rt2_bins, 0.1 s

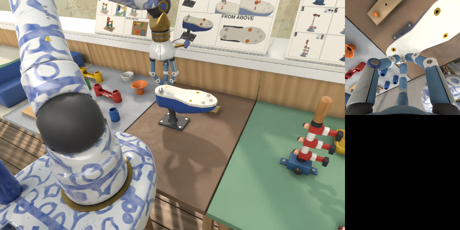R 481 68 196, 0 1 -100, -92 -38 0, 15, tips 0 -15 146, 16 6 146, -11 9 146. Base. Camera -114 -328 589, 67 42 -61, 49 -87 -7

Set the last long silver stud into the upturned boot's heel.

0 141 116 130 128 128 169 209 128 127 128 127 128 128 128 128 128 128 128 128
